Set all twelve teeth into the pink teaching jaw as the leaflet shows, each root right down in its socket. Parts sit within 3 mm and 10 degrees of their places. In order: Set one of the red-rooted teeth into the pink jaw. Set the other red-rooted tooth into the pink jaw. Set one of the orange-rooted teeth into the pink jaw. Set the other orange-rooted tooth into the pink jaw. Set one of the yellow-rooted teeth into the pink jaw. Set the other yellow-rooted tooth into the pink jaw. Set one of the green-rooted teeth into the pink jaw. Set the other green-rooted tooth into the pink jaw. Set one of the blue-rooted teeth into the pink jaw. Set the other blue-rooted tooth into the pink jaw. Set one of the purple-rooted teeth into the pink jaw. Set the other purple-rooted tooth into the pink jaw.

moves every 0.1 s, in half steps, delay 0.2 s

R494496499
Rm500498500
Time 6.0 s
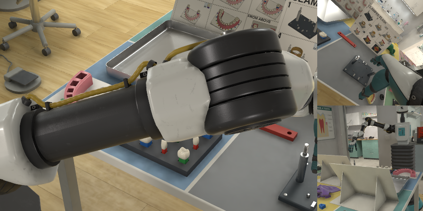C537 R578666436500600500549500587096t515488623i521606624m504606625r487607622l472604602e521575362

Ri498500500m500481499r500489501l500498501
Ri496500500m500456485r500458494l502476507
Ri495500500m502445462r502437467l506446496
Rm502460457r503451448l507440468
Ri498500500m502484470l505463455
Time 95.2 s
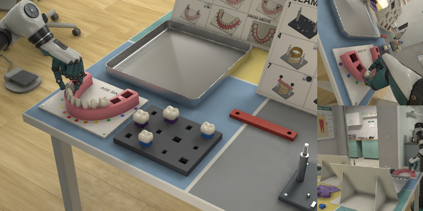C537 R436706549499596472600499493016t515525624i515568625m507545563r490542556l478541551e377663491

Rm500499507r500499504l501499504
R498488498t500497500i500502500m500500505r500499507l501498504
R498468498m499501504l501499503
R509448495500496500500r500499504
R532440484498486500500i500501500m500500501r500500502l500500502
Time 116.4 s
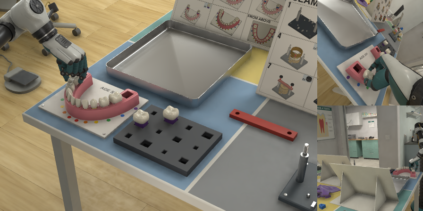C537 R438705557498600494596500471014t515526624i515566626m507545563r490543556l479541551e380659495

hold
hold
Rt500509498i501491498
Rt500503499i500497499
Rt500499500i500501500
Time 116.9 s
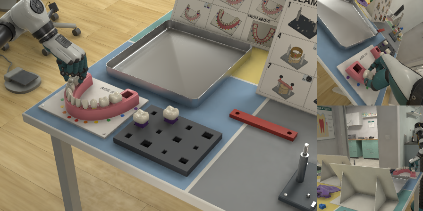C537 R438705557498600493596500471015t515525624i515567625m507545563r490543556l479541551e380659495

Rt500497500i500503500
Rt500495500i500505500
Rt500493500i500508500m500499505r500499502l500498502
Rt500496500i500506500m500499506r500498506l500498505
R496496500i500503500m500500506r500498504l501498505
R496494500t500497500i499503500m500500506r500497504l500500502
R496476500m500500505r500498504l500500502
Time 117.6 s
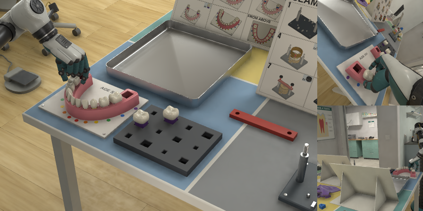C537 R438706557498600493596500471026t515519624i515575626m507544568r490542560l478539554e380659495

R500456498500498500500t500498500
R515444490498488500500m499500502l501499503
R535448478494474497500r500501502l501500502
R556464466490464497500m500500501
R569482460490460497500l500500501
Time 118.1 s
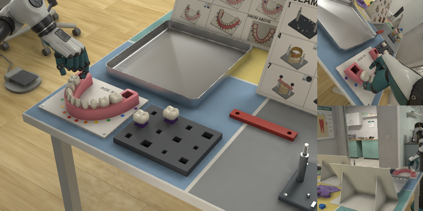C537 R440698556498600493597500476029t515516624i515577626m506544574r490539564l479539558e381660494

R575494458490460497500l500500501
R575498458491460495500
R573498458491460495500
R571498458493460495500
R573498458492460497500
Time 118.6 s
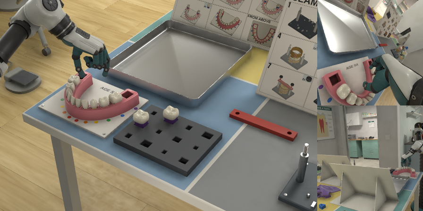C537 R458695547505599485600497508029t515516624i515578626m506544574r490540566l479539560e390667484

R573500458492458497500
R574498456491458495500
R574500456491460495500
R574496456493460495500
R574498456492460497500
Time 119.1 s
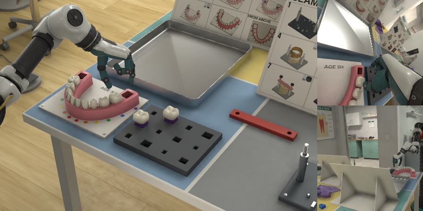C537 R478696536514597480589496545029t515516624i515578626m506544574r490540566l479539560e403670472

R574498456492458497500
R574498456490460497500
R572502456491460495500
R569504460493462495500
R554514466494470497500
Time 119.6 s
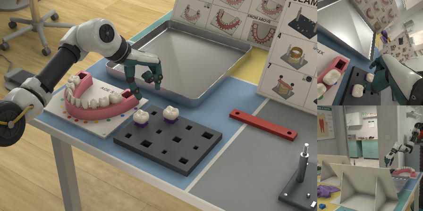C537 R495697526523595479572499570029t515516624i515578626m506544574r490540566l479539560e417667460

R535520478498482498500
R515516490
R505506495500498498500
hold
hold
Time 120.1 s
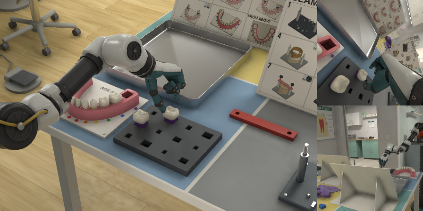C537 R506701521528594481558500582029t515516624i515578626m506544574r490540566l479539560e422664455

R496496500500500500500
R496502500
R496512500
R496522500
R496528500
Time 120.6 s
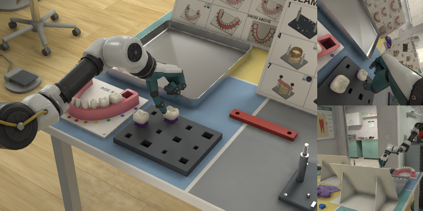C537 R506703521528594480558500582029t515516624i515578626m506544574r490540566l479539560e421664456

R496524500t501502500i501498500
R496518500t501506500i501493499m500500499r500500499l500500499
R498508500t500501500i500498500m499500500r500500501l501500500
Rt500505499i500495499m500500499r500500499l500500499
Rt500501500i500499500m500500501r500500501l500500501
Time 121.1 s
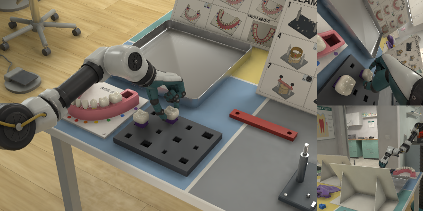C537 R506708521528594480558500582024t515519624i515574625m506544574r490540566l479539559e420665456

R496496500t500505499i500494499m500500499r500500499l500500499
Rt500503501i500497501m500500501r500500501l500500501
Rt500499501i500500501
Rt500502500i500498500m500500501r499500500l501500500
Rt501507498i501493498m500500497r500500497l501500498
Rt501510498i501490498
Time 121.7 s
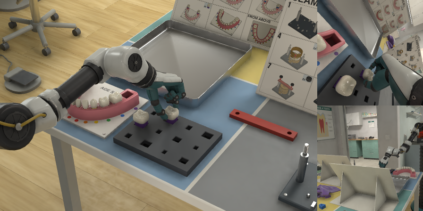C537 R506708521528594480558500582019t515523624i515570625m506543574r490540565l479539559e420665456

Ri501491498m500500497r500500497l501500497
R496486498500498500500t500511498i501489498m500500497r500500497
R496468498m500500497r500500497l501500497
R498448498500490500500m500500497r500500497
R498442498500476500500m500500497r500500497l500500498
R494442497500464500500t501511498m500500497r500501497l500500498
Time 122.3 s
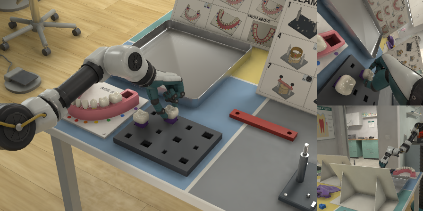C537 R505705521528594481557500582018t515523624i515570625m506543569r490540561l480539555e421665455

R490448501500458500500
R483452506500458500500m500500497r500501498l500501498
R474460513500458500500
R463470520500458500500
R459480523500456502500m500501499r499501499l500501499
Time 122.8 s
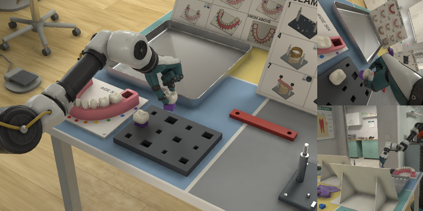C537 R504693522533594490530500596018t515524624i515570625m506544564r491541557l479540552e427662448

R457486525500458502500
R459488525502458500500
R459490525502458500500m500501500r500502499l500501500
R459492523500458500500
R459490525500458502500
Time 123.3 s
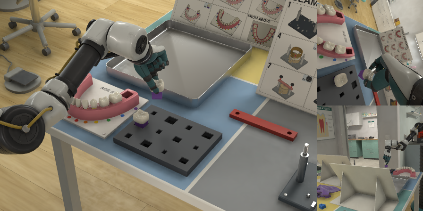C537 R495690528535594502494500600019t515524624i515570625m506544563r490542556l478541551e428660448

R457490525500458502500
R459490525500458500500
R459492525500458500500
R459494525500458500500
R459498525500458502500
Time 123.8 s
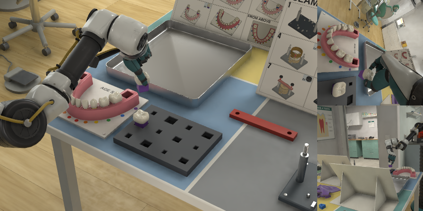C537 R484689536531594514457501590019t515524624i515570625m506545563r490543556l478542551e428659452

R461506524500458500500
R467518520502456500500
R476532513500462500500
R487538505500476500500
R494532499500490500500
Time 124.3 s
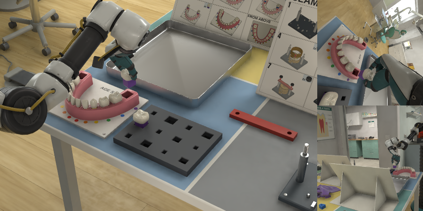C537 R477693542524594525429500570019t515524624i515570625m506545563r490543556l478542551e427656461

R496516498
hold
hold
hold
hold
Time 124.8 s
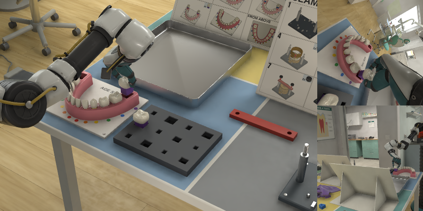C537 R476698542523594526426500567019t515524624i515570625m506545563r490543556l478542551e426656463

R498498500500500502500
R498500498502500502500
R498504498
R498506498
R498506500
R496506500
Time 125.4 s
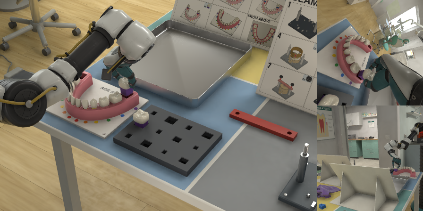C537 R476699542522594526426499567019t515524624i515570625m506545563r490543556l478542551e426655463

R496508498
R496510498
R498508498
R496508500
R496506500
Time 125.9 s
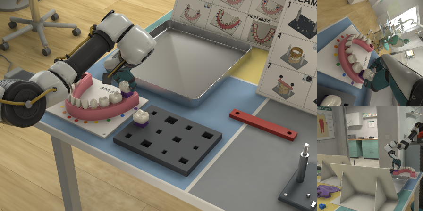C537 R476702542522594526426499567019t515524624i515570625m506545563r490543556l478542551e426656463

R496508500
R498508498
R498508498
R496508498
R496506500
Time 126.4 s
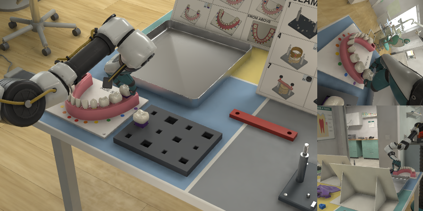C537 R476705542522594526426499567019t515524624i515570625m506545563r490543556l478542551e425656464

R496504500
hold
R498496500
hold
hold
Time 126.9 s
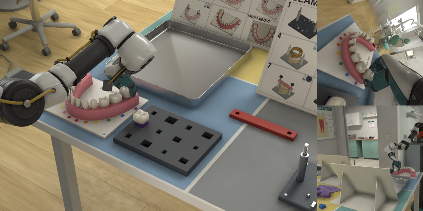C537 R476705542522594527426499567019t515524624i515570625m506545563r490543556l478542551e425656464

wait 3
Rt500505499i501494499
Rt501500500i500499500
Rt500498500i500502500
Rt500496500i500504500
hold
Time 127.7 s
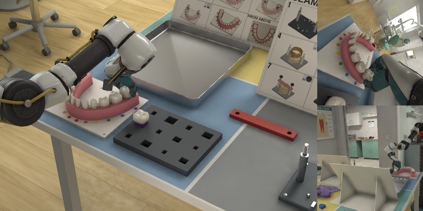C537 R476705542522594526426499567022t516522624i515571626m506545563r490543556l478542551e425656464

Rt500498500
Ri500501500m500499505r500498504l501498502
Rm500499506r500499504l501497503
R496484498t500497500i500503500m500500506r500498507l501498506
R496466498m500500506r500500504
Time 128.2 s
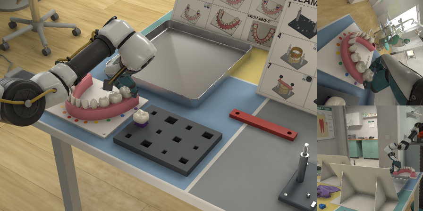C537 R476705542522594526426499567025t515519624i515574626m506544567r490542559l479540553e425656464

R498454496500506502500m500499505r500500503l500500503
R499454494499518508500r500500502l500500502
R501464488499530512500m500500502r500500502l500500502
R504474484498536514500
R506484481498536514500r500499501
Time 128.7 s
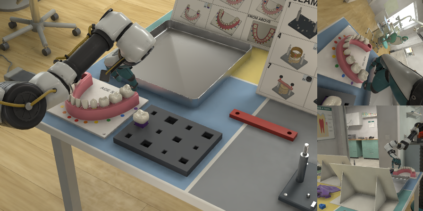C537 R476697541521595523433496574029t515516624i515577626m506543574r490541564l479539559e427657460

R508488479498538514500r500499501
R509492477498538514500
R509494477498538514500
R509496475498538514500
R509496475498538514500
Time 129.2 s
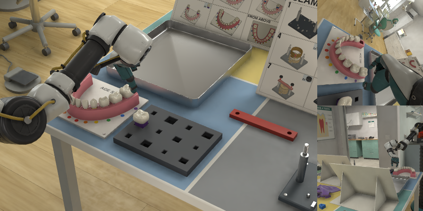C537 R479696536515597516460491591029t515516624i515577626m506544574r490540566l479539559e428659451

R509496475499538512500
R509496477499538512500
R507498477498538514500
R509498475498538514500
R509498475498536514500
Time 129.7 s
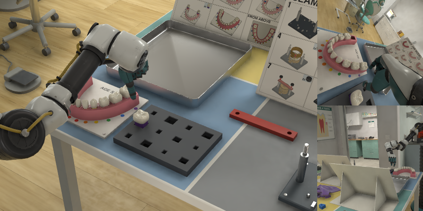C537 R481696530508599511492490599029t515516624i515577626m506544574r490540566l479539559e428661443

R509498475498536514500
R509498475496538514500
R509498477496538514500
R509500477498538514500
R509502475498538514500
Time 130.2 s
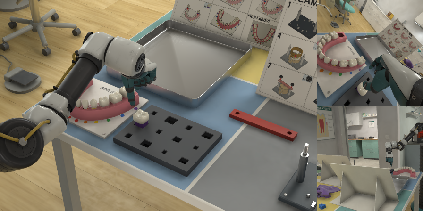C537 R484696524499600508524493597029t515516624i515577626m506544574r490540566l479539559e429662436

R509504475498538514500
R509504477498538514500
R508510479499532512500
R506516481499522508500
R504516486498512504500
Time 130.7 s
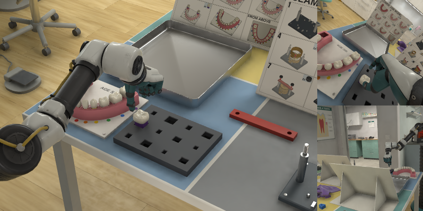C537 R486698518490599508553498585029t515516624i515577626m506544574r490540566l479539559e429662432

R499510492
hold
hold
hold
R498496500
hold
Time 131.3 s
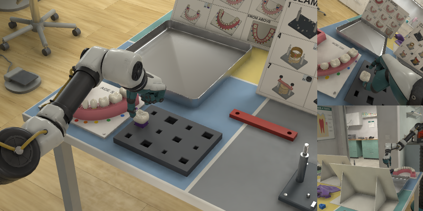C537 R487701517489599508557500582029t515516624i515577626m506544574r490540566l479539559e428663431

R498502500
R498514502
R498524502
R498528502
R498524500t500502500i500498500
R498516500t500507499i500493499m500500498r500500499l500500499
R496508500t500502500i500498500m500499500r500500501l501500500
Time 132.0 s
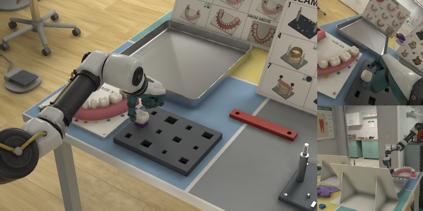C537 R487706517488599508557500582029t515516624i515577626m506544574r490540566l479539559e426664432

R498502500t500505499i500495499m500500499r500500499
Rt500500501i500499500m500500501r500500501l500500501
Rt500505500i500494499m500500499r500500499l500500499
Rt500508499i500492499m500500497r500500497l500500497
Rt500510498i501490498
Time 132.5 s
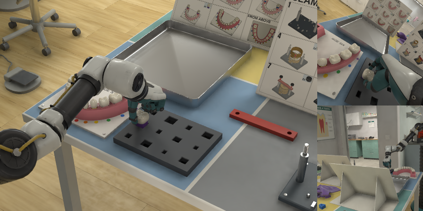C537 R487708517489599508557500582022t515521624i515571625m506544574r490540566l479539559e426665433

R496484500500502500500t500511498i501490498m500500497r500500497l501501497
R496464498t501510498m500500497r500500497l501501498
R496440500500512500500i501489498m500500497l501501498
R496426502500526500500t501510498m500500497r500500497l500500498
R484426512500536500500m500500497l500500498
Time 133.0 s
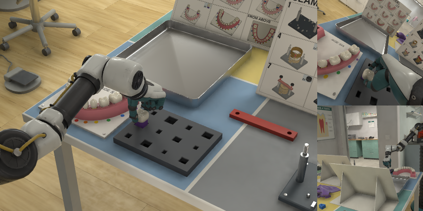C537 R487703517489599508559500581018t515523624i515569625m507544568r490540561l479540555e427664431

R468440529500540500500m500500497r500501497l500500498
R454460545500542500500
R447478556500544500500m500501498l500501499
R443488560500544500500r499501499l500501499
R440492562500542500500
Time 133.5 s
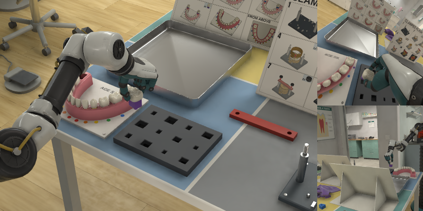C537 R481691523492599511580500560018t515523624i515569625m507544564r491541557l479540552e421669441

R441492560500542500500
R443492560498542500500m500501499r500501499l500501499
R443492560498542500500
R443494560498542500500
R441494558500542500500
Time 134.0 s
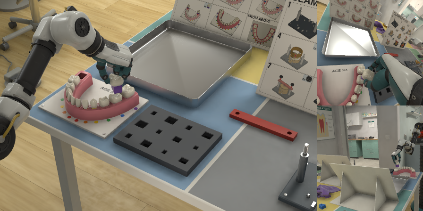C537 R468690537496599514596500528019t515523624i515569625m507545563r490542556l478542551e402674466

R441492560500544498500
R443490558500542498500
R443492560500542500500
R443492558500542500500
R443494558500542500500
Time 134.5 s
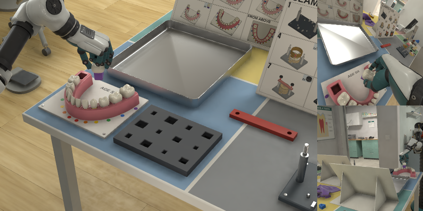C537 R454689553501599514599500489019t515523624i515569625m507546563r490542556l478542551e387667485

R445504554498542500500
R452522551500542500500
R464536536500534500500
R480542518502520500500
R492534503500510500500
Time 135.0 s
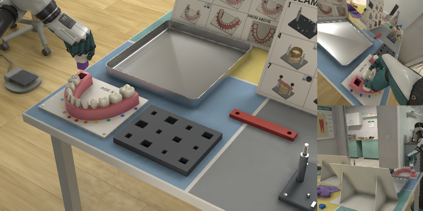C537 R443691565506599512591500458019t515523624i515569625m507546563r490542556l478542551e381653499

R496518498
R498502498
hold
hold
hold
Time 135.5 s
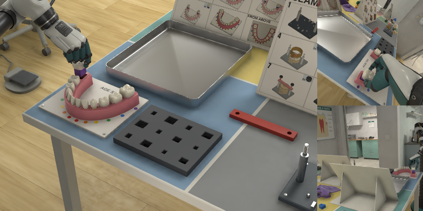C537 R442698566507599512588500452019t515523624i515569625m507546563r490542556l478542551e381652500

R500500498502500502500
R500502498
R500506498
R498506498
R496508498
R496508498
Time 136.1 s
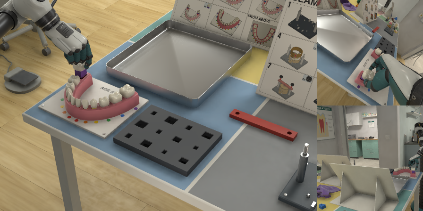C537 R442699566505599513588501452019t515523624i515569625m507546563r490542556l478542551e382652500

R496508500t499510498r500501500
R498508500
R498508500
R498508498
R498506498
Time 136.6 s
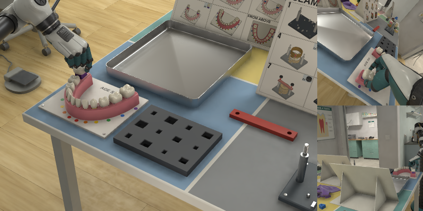C537 R442703566506599513588501452019t514523624i515569625m507546563r490543556l478542551e382652499

R496508498
R496508500
R496508500
R498506500
R498506498t502510498
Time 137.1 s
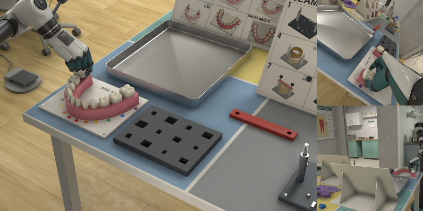C537 R442705566506599513588501452019t514523624i515569625m507546563r490543556l478542551e382652500

hold
R498496500
R498496500
hold
hold
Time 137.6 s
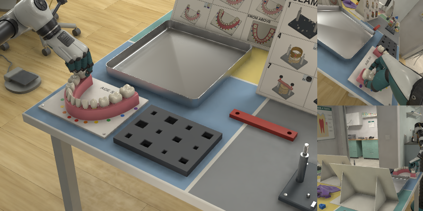C537 R442705566506599513588501452020t514523624i515569625m507546563r490543556l478542551e382652500

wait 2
Rt501508498i501491498
Rt500503500i500497500
Rt500499500i500501500
Rt500497500i500503500
Rt500497500i500503500
hold
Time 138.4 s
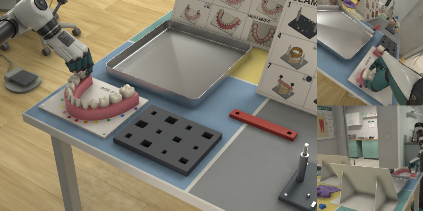C537 R442705566506599513588501452022t514521624i514570625m507546563r490543556l478542551e382652500

Ri500502500m500499503r500499502l500499501
Rt501500500m500498507r500500504l501497503
R496494498t501497500i501504500m500498507r500499505l500499504
R496478498m500499507r500499503l500499503
R498458498500498500500m500500505r500497504l500499506
